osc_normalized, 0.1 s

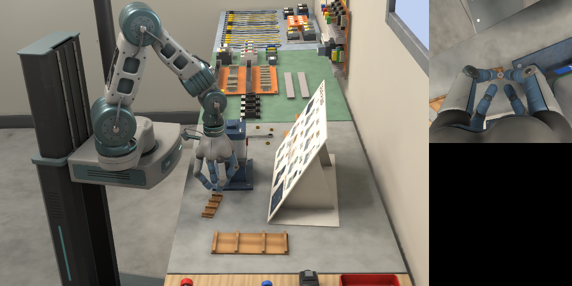R 327 -23 853, 0 -1 -100, 83 55 0, 28, tips 0 -23 158, 23 0 157, 0 23 157, -23 0 157. Base. Camera 767 -1436 1713, -27 86 -44, 96 27 -5

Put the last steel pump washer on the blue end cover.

[0.002, 0.000, -0.053, 0.013, -0.001, 0.016, 0.65, 0.000, 0.000, 0.000, 0.000, 0.000, 0.000, 0.000, 0.000, 0.000, 0.000, 0.000, 0.000, 0.000, 0.000, 0.000]
